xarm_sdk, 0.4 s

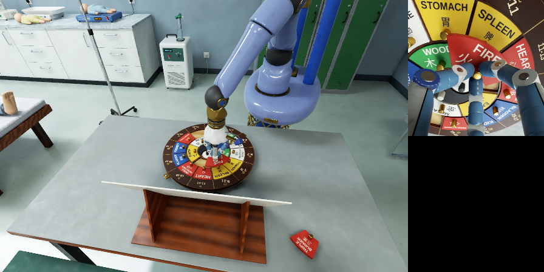R 485 -115 77, -1 -1 -100, 74 -67 0, 7, tips 0 -11 146, 11 6 146, -9 5 146. Base. Camera 1010 92 659, -68 -33 -65, -41 91 -3
arm.set_servo_cartesian([485.2, -115.1, 76.8, 180.0, 0.5, 47.6])
arm.set_gripper_position(41)
arm.move_thumb(0.0, -10.7, 145.8)
arm.move_index(11.4, 6.1, 146.0)
arm.move_middle(-9.3, 5.1, 146.1)
base.move(0.0, 0.0, 0.0)

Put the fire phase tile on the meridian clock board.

arm.set_servo_cartesian([478.2, -158.2, 69.1, 179.5, 0.3, 22.7])
arm.set_gripper_position(0)
arm.move_thumb(0.0, -4.0, 141.8)
arm.move_index(0.6, 0.4, 139.8)
arm.move_middle(1.5, -0.5, 140.2)
